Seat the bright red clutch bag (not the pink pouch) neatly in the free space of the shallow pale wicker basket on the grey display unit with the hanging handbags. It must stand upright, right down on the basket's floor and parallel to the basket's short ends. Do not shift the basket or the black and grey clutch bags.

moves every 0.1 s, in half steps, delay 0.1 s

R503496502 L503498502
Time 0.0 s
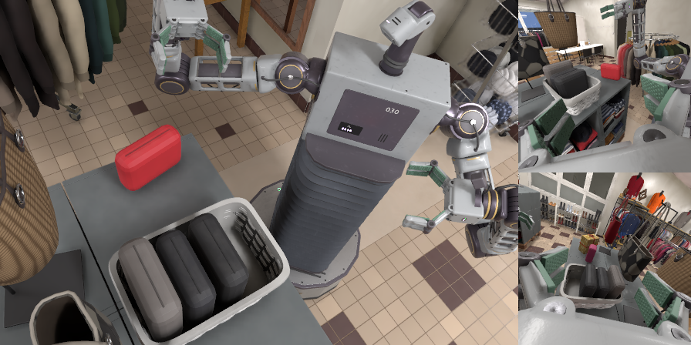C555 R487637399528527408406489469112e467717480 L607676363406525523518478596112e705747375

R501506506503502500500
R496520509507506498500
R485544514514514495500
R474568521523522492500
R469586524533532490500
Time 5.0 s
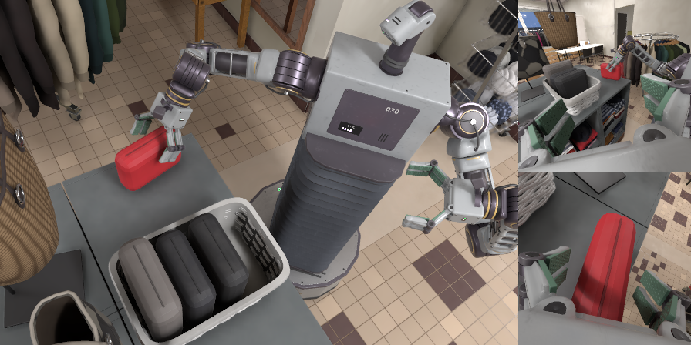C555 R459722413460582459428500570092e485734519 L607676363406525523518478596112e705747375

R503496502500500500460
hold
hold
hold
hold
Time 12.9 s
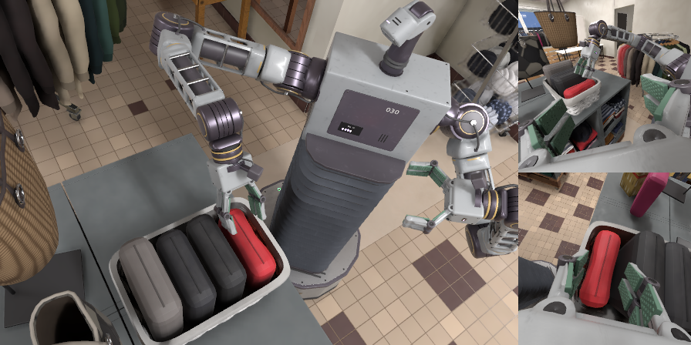C555 R517696355530581450415499447063e467679475 L607676363406525523518478596112e705747375

R486434525
R492454517
R498478509
R500490503
hold
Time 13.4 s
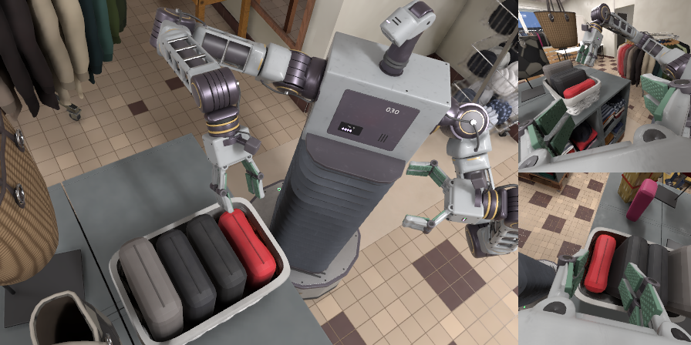C555 R515686359530581450415500447063e468677476 L607676363406525523518478596112e705747375

hold
hold
hold
R503498502
hold
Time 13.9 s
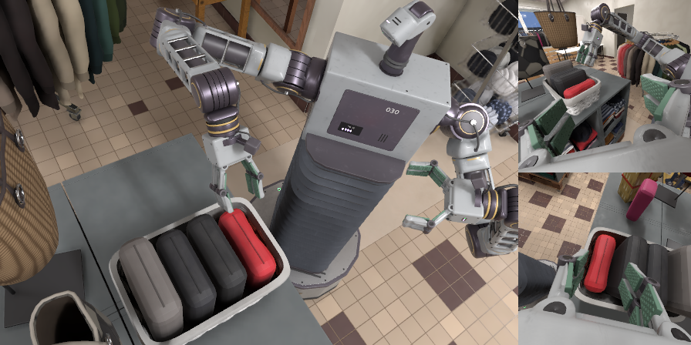C555 R515686359530581450415500447063e468677476 L607676363406525523518478596112e705747375

R503498502
hold
hold
hold
hold
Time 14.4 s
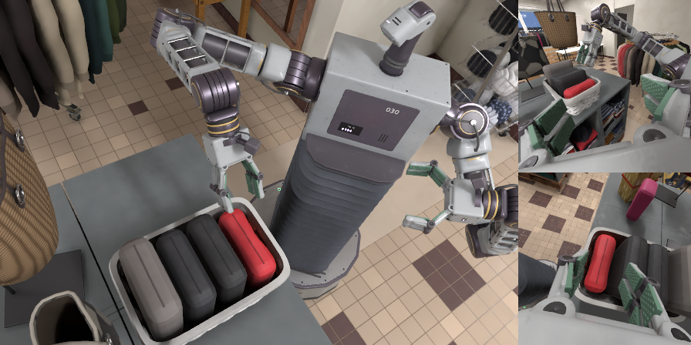C555 R515686359530581450415500447063e468677476 L607676363406525523518478596112e705747375

done
